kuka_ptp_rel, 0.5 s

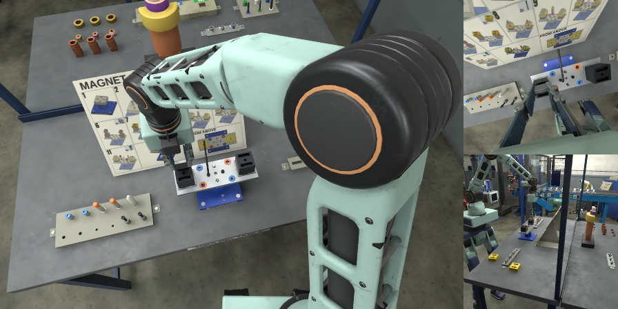R joints -10 27 34 108 -19 51 39, 398 278 180, 0 0 -100, 24 -97 0, 29. Torso joints 431. Base. Camera 87 145 824, 46 1 -89, 1 -100 0

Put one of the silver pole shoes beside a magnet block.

PTP_REL {A1 -0.34, A2 0.62, A3 -0.40, A4 0.41, A5 -0.50, A6 -0.98, A7 0.41}
GRIP(23.1)
